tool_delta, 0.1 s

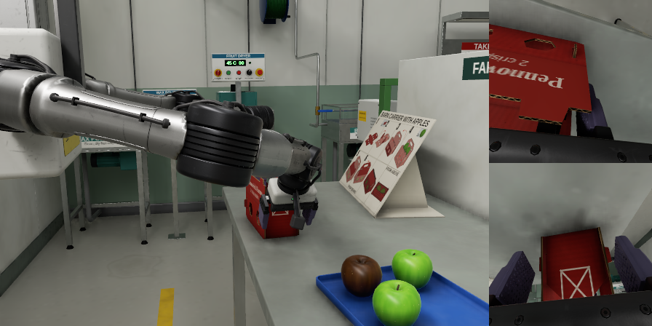R 88 297 924, -11 87 49, -98 0 -22, 94. L 32 262 1125, 1 100 -5, -22 5 97, 18. Base. Camera 1209, 0 18 98, 100 2 0

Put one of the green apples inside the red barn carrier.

R519499461504505513500 L499507459501499501500 B500500500
